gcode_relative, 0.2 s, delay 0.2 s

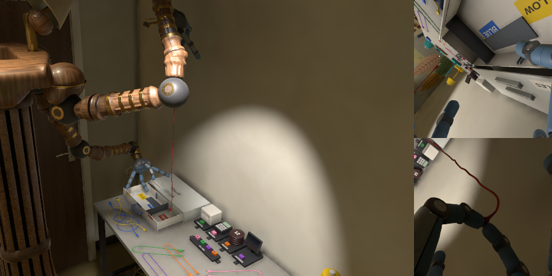R 596 -261 1040, 58 25 -78, 81 -7 58, 4, tips 0 -11 163, 116 0 177, 0 12 163, -116 0 177. L 650 128 126, 0 -83 -56, -1 56 -83, 129, tips 0 75 179, 146 0 158, 0 -74 179, -146 0 157. Base. Camera -294 -1619 1277, 57 72 -38, 80 -60 6

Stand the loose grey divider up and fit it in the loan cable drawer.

T1 G91 G1 X0.0 Y0.0 Z0.0 A0.0 B0.0 C0.0 S0.0
T2 G91 G1 X0.3 Y0.5 Z-3.4 A0.2 B0.1 C0.0 S127.6
T2 M100 (thumb) 0.0 -2.9 0.3
T2 M100 (middle) -0.2 2.9 0.0
